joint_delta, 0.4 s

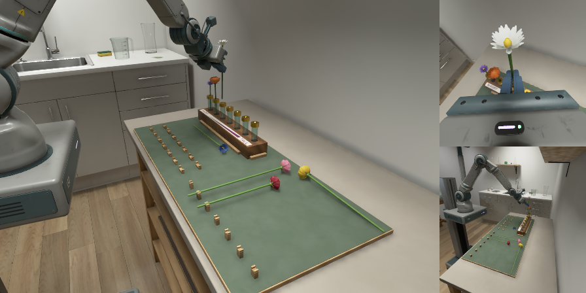R joints -8 33 20 108 -18 -12 2, 649 298 1065, 64 48 -60, 59 -80 -1, 3. Torso joints 588. Base. Camera 311 -679 1273, 28 85 -44, 95 -33 -2

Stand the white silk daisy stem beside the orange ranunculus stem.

R467517475494518467488497 B500500500
